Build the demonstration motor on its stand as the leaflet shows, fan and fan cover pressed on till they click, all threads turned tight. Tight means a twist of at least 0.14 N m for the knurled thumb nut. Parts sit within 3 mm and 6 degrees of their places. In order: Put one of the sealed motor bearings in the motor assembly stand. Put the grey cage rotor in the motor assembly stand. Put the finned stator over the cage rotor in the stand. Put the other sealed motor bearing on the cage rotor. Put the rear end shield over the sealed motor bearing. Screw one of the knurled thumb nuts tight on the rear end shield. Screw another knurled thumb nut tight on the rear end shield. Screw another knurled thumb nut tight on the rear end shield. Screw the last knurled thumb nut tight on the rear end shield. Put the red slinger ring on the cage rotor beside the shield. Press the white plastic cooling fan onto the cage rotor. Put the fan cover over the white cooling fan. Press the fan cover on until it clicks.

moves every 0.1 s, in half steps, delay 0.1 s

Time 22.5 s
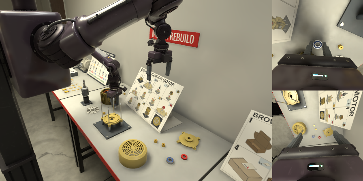C525 R529571441500600500583500556110e514487369 L466649504500600500441500419033e407533514

L459406432500510500500e477438517
L453414420499512502500
L463418412499514502500
L478418409499514502500
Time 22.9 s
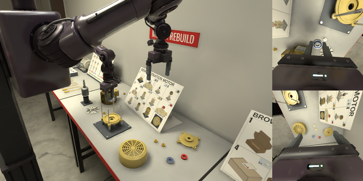C525 R529571441500600500583500556110e514487369 L458629490501600500436501424033e401520518

L499418406499514502500
L516422405500514500500
L531436410500514500500e561468458
L537462418499514502500e565482453
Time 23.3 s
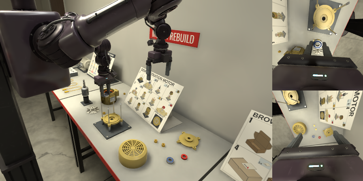C525 R529571441500600500583500556110e514487369 L457611470501600500428501431033e406512515

L534518434499510502500e561516458
L526572451500506500500e555544461
L515602471498504499500e543560466
L506608487e527568478
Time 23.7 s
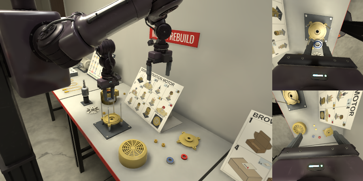C525 R529571441500600500583500556110e514487369 L465614455500600500422500437033e420514505

L500588494500502497500e517558483
L496562499
L497530500
L497508500
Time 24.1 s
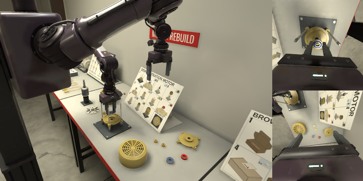C525 R529571441500600500583500556110e514487369 L466634453500600500422500438033e424526501

hold
hold
hold
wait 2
L500506503
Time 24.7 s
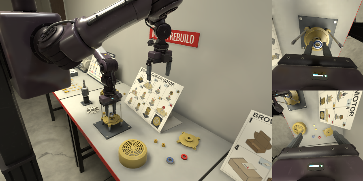C525 R529571441500600500583500556110e514487369 L466635453500600500422500438033e424526501

L502516504
L500522503
L499524502
L497522500
